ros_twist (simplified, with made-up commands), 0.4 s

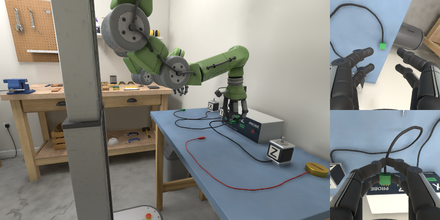R 482 -105 113, 13 2 -99, 0 100 2, 0, tips 18 -2 146, 18 7 147, -18 16 145, -18 -17 145. L 424 387 136, 14 8 -99, -29 96 4, 43, tips 18 30 146, 18 -30 146, -18 -30 147, -18 30 147. Base. Camera -14 -683 350, 28 92 -29, 96 -29 2

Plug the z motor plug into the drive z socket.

right_twist: {linear: {x: 0.068, y: 0.103, z: -0.103}, angular: {x: -0.08, y: 0.28, z: 0.02}}
right_gripper: {position: 0.000}
right_thumb: {thumb_x: 0.000, thumb_y: 0.000, thumb_z: 0.000}
right_index: {index_x: 0.000, index_y: 0.000, index_z: 0.000}
right_middle: {middle_x: 0.000, middle_y: 0.000, middle_z: 0.000}
right_ring: {ring_x: 0.000, ring_y: 0.000, ring_z: 0.000}
left_twist: {linear: {x: 0.000, y: 0.001, z: -0.001}, angular: {x: 0.00, y: 0.00, z: 0.00}}
left_gripper: {position: 0.044}
left_thumb: {thumb_x: 0.000, thumb_y: 0.000, thumb_z: 0.000}
left_index: {index_x: 0.000, index_y: 0.000, index_z: 0.000}
left_middle: {middle_x: 0.000, middle_y: 0.000, middle_z: 0.000}
left_ring: {ring_x: 0.000, ring_y: 0.000, ring_z: 0.000}
cmd_vel: {linear: {x: 0.000, y: 0.000}, angular: {z: 0.000}}
